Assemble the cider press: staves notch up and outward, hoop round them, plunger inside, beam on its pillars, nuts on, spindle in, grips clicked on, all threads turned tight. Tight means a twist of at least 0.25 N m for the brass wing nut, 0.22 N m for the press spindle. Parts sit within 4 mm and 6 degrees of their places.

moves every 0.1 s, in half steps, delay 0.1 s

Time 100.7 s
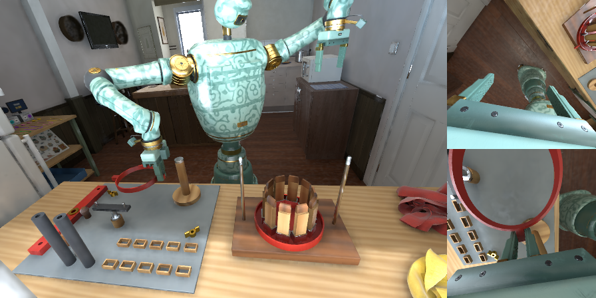C528 R435599399500600499504501600015e381521442 L600532459500600500411500455110e627488525

R581392486501468502500
R596406485501462502500e555558428
R612426481501456502500
R622440478499454503500
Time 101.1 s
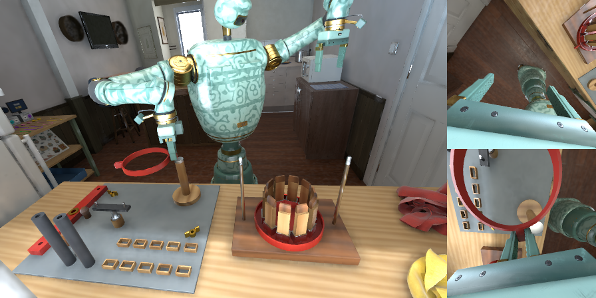C528 R452581397498600499481500598015e387529434 L600532459500600500411500455110e627488525

R625444479499452503500
R623442480499452503500e612482418
R623442480497454504500e614450428
R623444480496454502500e614444442
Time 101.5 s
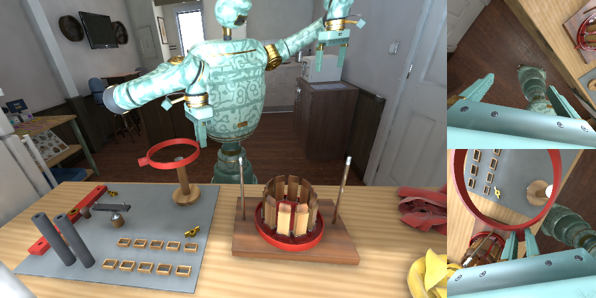C528 R478569392497600499448499585015e409533415 L600532459500600500411500455110e627488525

R623450480496452502500e614444455
R625456479496452502500e618446467
R628468477494450501500e622456478
R630484476496450500500
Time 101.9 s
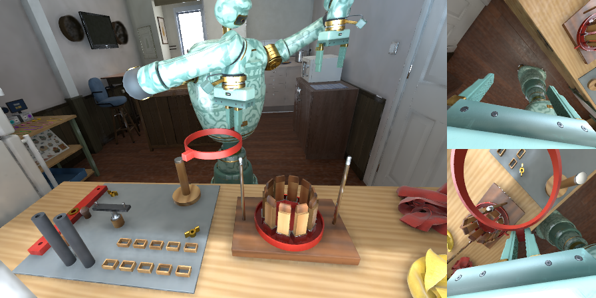C528 R508558387496600495418499558015e440519404 L600532459500600500411500455110e627488525

R628516477496452500500
R620548479496456500500
R603578481495462498500
R586596484495468498500
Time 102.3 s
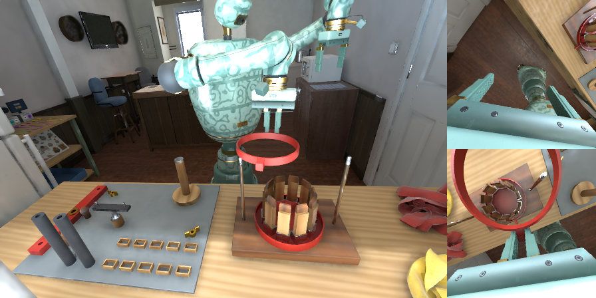C528 R533567383497600492404499528015e465520405 L600532459500600500411500455110e627488525

R558604490495478498500
R531598495496488500500
R510574497497496499500
R502548499
